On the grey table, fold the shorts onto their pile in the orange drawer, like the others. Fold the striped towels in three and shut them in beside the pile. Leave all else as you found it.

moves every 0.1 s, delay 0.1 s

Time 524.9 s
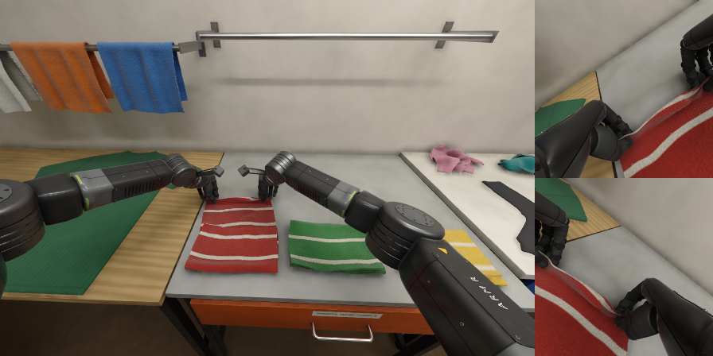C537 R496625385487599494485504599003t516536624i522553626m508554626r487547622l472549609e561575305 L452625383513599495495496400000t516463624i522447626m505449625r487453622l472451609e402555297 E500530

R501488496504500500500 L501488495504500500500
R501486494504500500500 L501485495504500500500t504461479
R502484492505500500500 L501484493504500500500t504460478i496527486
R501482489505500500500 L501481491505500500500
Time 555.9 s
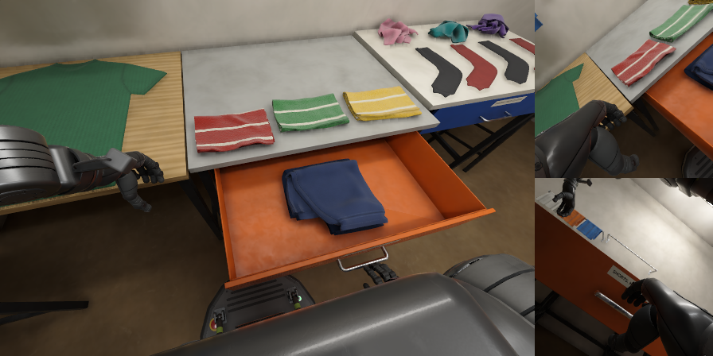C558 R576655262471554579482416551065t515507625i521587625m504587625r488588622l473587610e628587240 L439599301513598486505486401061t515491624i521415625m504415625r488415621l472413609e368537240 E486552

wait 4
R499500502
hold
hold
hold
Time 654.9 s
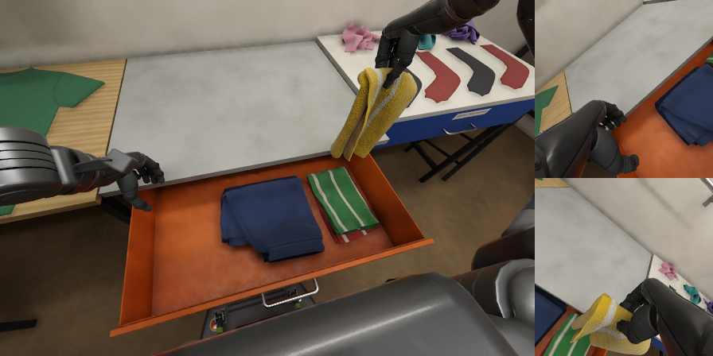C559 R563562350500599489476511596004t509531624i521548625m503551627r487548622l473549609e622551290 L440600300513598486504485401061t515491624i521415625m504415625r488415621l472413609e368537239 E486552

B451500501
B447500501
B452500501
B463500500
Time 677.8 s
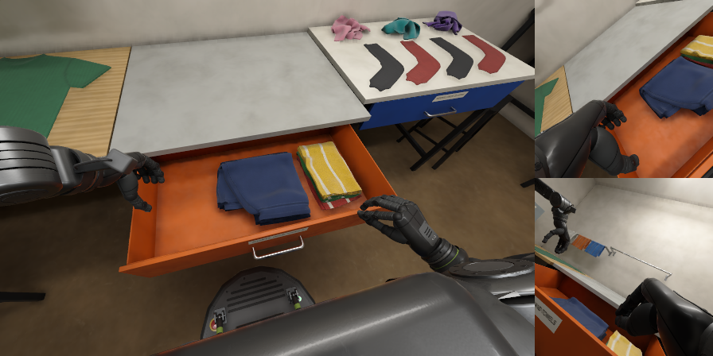C558 R562613293442559556466420550000t515538625i521549625m504553626r488554622l472559610e633536260 L439600301513598486505486401061t515491624i521415625m504415625r488415621l472413609e368537240 E486552

R503533486503502502500i500499500
R502540490502503502500t501506498i500498499m500499500
R501542493502503501500
R500528496501502500500
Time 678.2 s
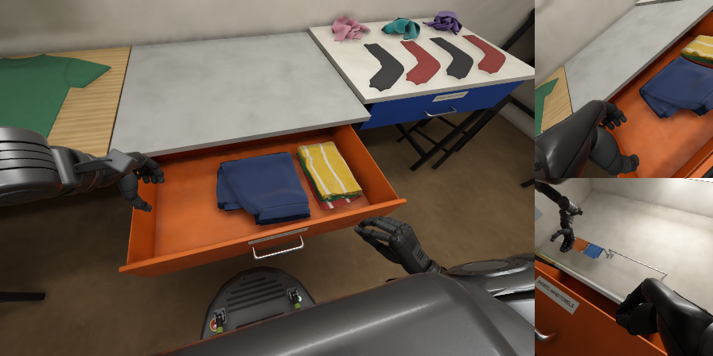C558 R563626286441554560471417547000t515541625i521550626m504552625r488551622l473553610e634554263 L439600301513598486505486401061t515491624i521415625m504415625r488415621l472413609e368537240 E486552

R500510499
hold
Rt501505499
hold
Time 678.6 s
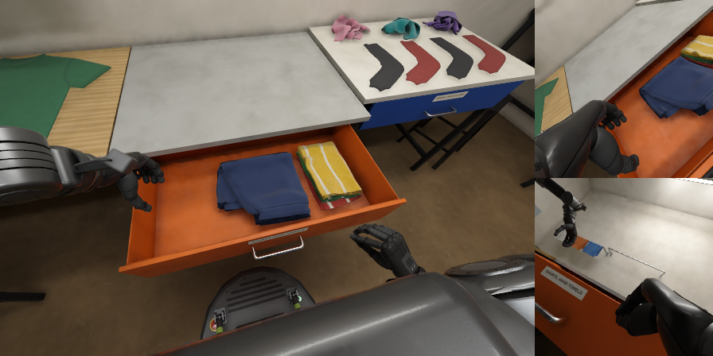C558 R563633285442554561472416547000t514540625i521549625m504551625r488551622l473553610e633563264 L439600301513598486505486401061t515491624i521415625m504415625r488415621l472413609e368537240 E486552

Rt501505498i500500499
Rt501504498i500501500
R499499501
Rt501505498
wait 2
R499503503500501500500i501501500
R498506505
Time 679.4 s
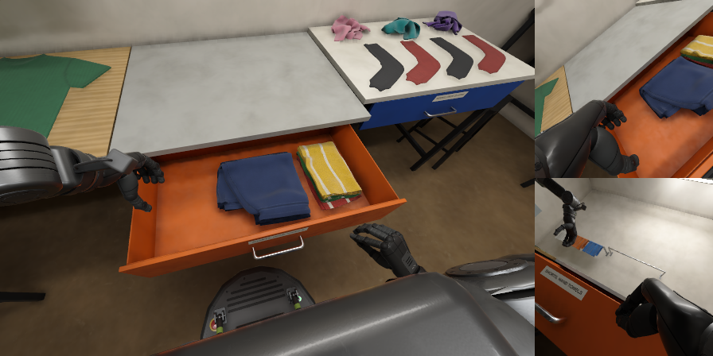C558 R563633286442554561472416547000t514539624i521549625m504551625r488551622l473553610e633562264 L439600301513598486505486401061t515491624i521415625m504415625r488415621l472413609e368537240 E486552

R497507507500501500500t500504499
R498506507500501500500
R498506507500502500500
R497506508500502500500
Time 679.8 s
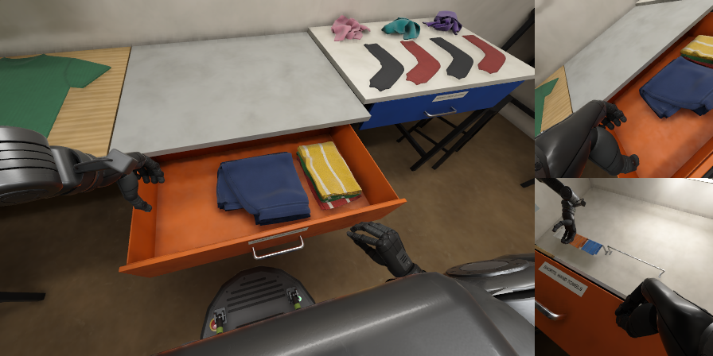C558 R563636288443554562473416547000t514539624i522548625m504551625r488551622l473553610e632565264 L439600301513598486505486401061t515491624i521415625m504415625r488415621l472413609e368537240 E486552

R497505508500502500500
R497504509
R497503509500502500500
R497502510
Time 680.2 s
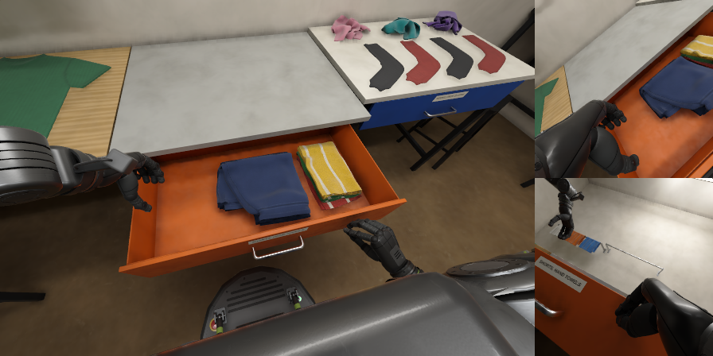C558 R562638292444553564474416548000t514539624i522548625m504551625r488551622l473553610e632568265 L439600301513598486505486401061t515491624i521415625m504415625r488415621l472413609e368537240 E486552

R497502510500502500500
R497501511500502500500
R496501512500502500500
R496502514500502500500
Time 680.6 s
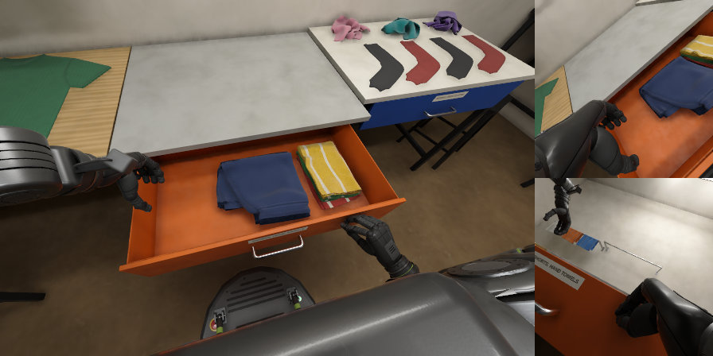C558 R561639296446553565476416548000t514539624i522548625m504551625r488548620l473553610e631569266 L439600301513598486505486401061t515491624i521415625m504415625r488415621l472413609e368537240 E486552

R495502514499502500500
R495501515500502499500
R495500516500502499500
R495500517500502500500
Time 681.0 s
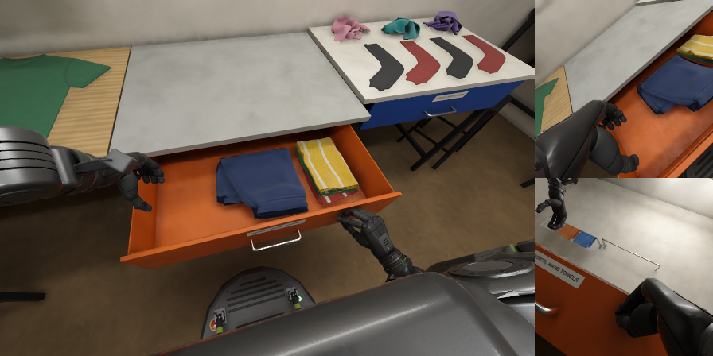C558 R559640301448554567477416549000t514539624i522548625m504550625r488548621l473553610e631571266 L439600301513598486505486401061t515491624i521415625m504415625r488415621l472413609e368537240 E486552

R495500518500502500500
R495500520500502500500
R494500522500502500500
R494500523500502500500
